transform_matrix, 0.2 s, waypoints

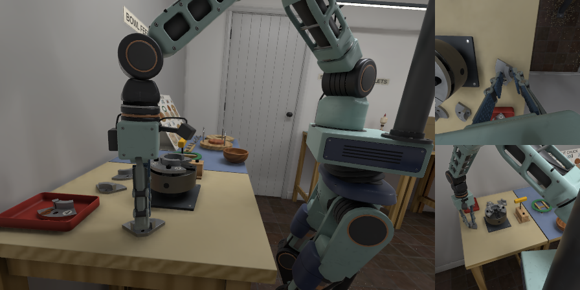R 433 416 42, -1 0 -100, -54 84 0, 28. Base. Camera 201 704 268, 29 -93 -22, -95 -31 8
matrix: -0.843 -0.537 -0.008 0.433 -0.537 0.843 -0.003 0.416 0.009 0.002 -1.000 0.042; gripper: 0.028
base: 0.000 0.000 0.000

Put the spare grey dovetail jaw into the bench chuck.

matrix: -0.844 -0.537 -0.010 0.432 -0.537 0.844 -0.005 0.416 0.011 0.001 -1.000 0.030
